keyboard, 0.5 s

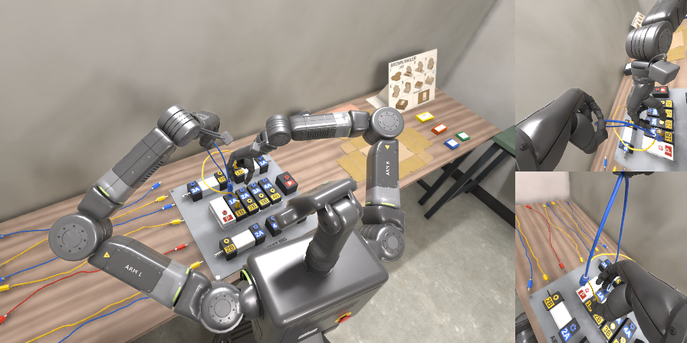R 19 788 631, -1 94 -35, -86 17 48, 32, tips 15 23 124, 24 70 125, 6 70 125, -10 40 66, -21 39 59. L -70 628 633, 6 98 19, -28 20 -94, 0, tips 17 -39 107, 19 -53 109, 7 -45 63, -10 -43 56, -22 -42 51. Base. Camera 1863, 7 76 64, 100 -10 0

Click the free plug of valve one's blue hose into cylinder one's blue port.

R> a24 r7 s26 k1 j2
